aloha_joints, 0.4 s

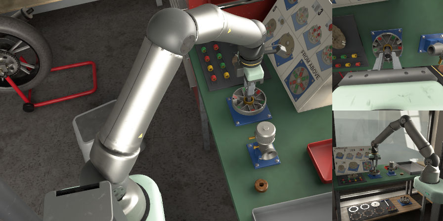R joints 60 36 8 96 -6 48 39, 357 -445 101, 0 0 -100, -100 -2 0, 23. Torso joints 492. Base. Camera -432 -190 1042, 63 2 -78, -14 -98 -14
[1.053, 0.636, 0.138, 1.677, -0.106, 0.839, 0.682, 0.21, 0.492, 0.000, 0.000, 0.000]

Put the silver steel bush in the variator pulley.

[1.049, 0.651, 0.134, 1.683, -0.108, 0.817, 0.684, 0.00, 0.492, 0.000, 0.000, 0.000]
